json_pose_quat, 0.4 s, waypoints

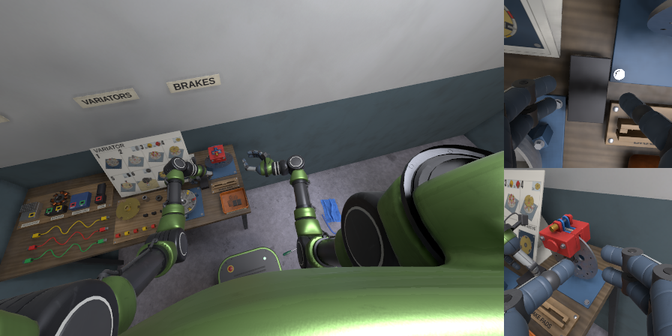R 560 -121 226, 78 55 -28, 58 -82 0, 25, tips 0 -22 145, 12 21 147, -12 21 146. L 599 133 58, 17 0 -99, 1 -100 0, 60, tips 0 39 146, 12 -38 147, -12 -38 147. Base. Camera 98 -18 952, 48 -13 -87, -26 -97 0
{"right": {"position": [0.560, -0.121, 0.226], "rotation": [0.182, -0.763, -0.243, -0.571], "gripper": 0.025, "thumb": [0.000, -0.022, 0.145], "index": [0.012, 0.021, 0.147], "middle": [-0.012, 0.021, 0.146]}, "left": {"position": [0.599, 0.133, 0.058], "rotation": [0.000, -0.996, -0.005, -0.085], "gripper": 0.060, "thumb": [0.000, 0.039, 0.146], "index": [0.012, -0.038, 0.147], "middle": [-0.012, -0.038, 0.147]}, "base": [0.000, 0.000, 0.000]}

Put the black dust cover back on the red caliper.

{"right": {"thumb": [0.000, -0.023, 0.145], "index": [0.012, 0.021, 0.146]}, "left": {"position": [0.595, 0.132, 0.033], "rotation": [0.001, -0.996, -0.009, -0.085], "gripper": 0.044, "thumb": [0.000, 0.026, 0.143], "index": [0.012, -0.029, 0.146], "middle": [-0.012, -0.028, 0.145]}}
